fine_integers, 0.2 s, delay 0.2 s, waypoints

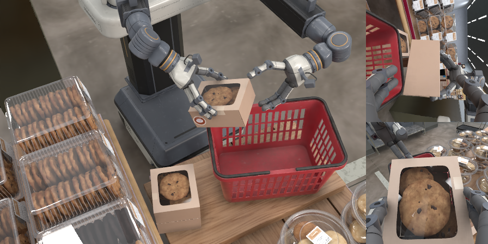R 630 -166 388, 61 52 -60, 65 -76 1, 120, tips 0 -71 146, 12 65 147, -12 65 147. L 689 -64 401, -16 -95 -28, -27 -23 93, 98, tips 0 58 146, 12 -57 146, -12 -57 146. Camera 1309 -607 1256, -58 28 -77, 51 86 -7
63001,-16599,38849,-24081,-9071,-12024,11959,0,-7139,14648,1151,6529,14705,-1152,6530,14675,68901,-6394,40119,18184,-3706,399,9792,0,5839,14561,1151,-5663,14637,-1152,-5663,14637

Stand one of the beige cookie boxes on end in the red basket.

62981,-16554,38972,-24126,-9071,-11993,10456,0,-5023,15152,1152,4642,14999,-1151,4774,14924,68274,-10816,38100,17837,-3654,146,8966,0,5530,14563,1152,-5145,14635,-1151,-5145,14635
